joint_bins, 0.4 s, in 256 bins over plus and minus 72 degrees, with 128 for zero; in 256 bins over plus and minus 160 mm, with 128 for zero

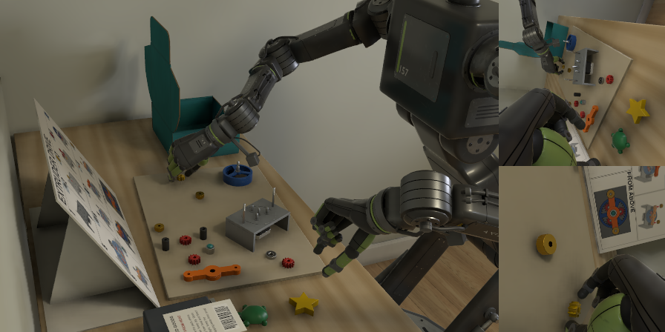R joints 52 39 -77 95 11 -70 35, 560 -227 823, 21 -53 -82, 93 37 0, 18, tips 15 24 124, 15 70 126, 6 43 74, -10 40 66, -22 39 60. L joints 13 62 -3 104 101 -74 -97, 446 327 958, 53 -10 -84, 17 98 0, 25, tips 15 -19 124, 15 -74 125, 6 -44 75, -10 -40 66, -22 -39 60. Torso joints 445. Base. Camera 826 994 1529, -30 -83 -48, -95 32 5

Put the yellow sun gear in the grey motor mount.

128 128 128 128 128 128 128 17 128 131 128 129 124 128 128 128 128 128 128 128 128 128 128 128 128 128 128 128 128 128 65 128 128 128 128 128 128 128 128 128 128 128 128 128 128 128 128 128 128 128
